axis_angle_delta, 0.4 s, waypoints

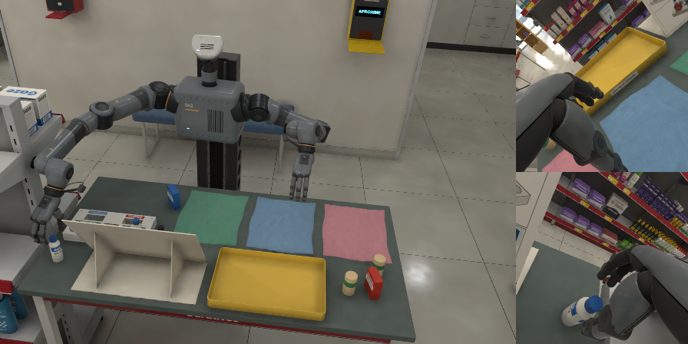R 791 -350 121, 0 0 -100, 97 -25 0, 62, tips 17 8 124, 27 86 124, 6 86 124, -13 40 66. L 416 442 196, 0 0 -100, -100 0 0, 96, tips 17 13 122, 29 -106 123, 6 -107 125, -18 -107 121. Base. Camera 1857 524 1200, -83 -13 -55, -19 98 4

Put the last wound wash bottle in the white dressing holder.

right position: 0.0 0.0 -5.2; rotation: 0.30 -0.93 0.20 0.1; gripper: 6.3; thumb: 0.0 0.0 0.0; index: 0.0 0.0 0.0; middle: 0.0 -0.1 0.1; ring: 0.0 0.0 0.0
left position: 0.0 0.0 0.0
base: 0.0 0.0 0.0
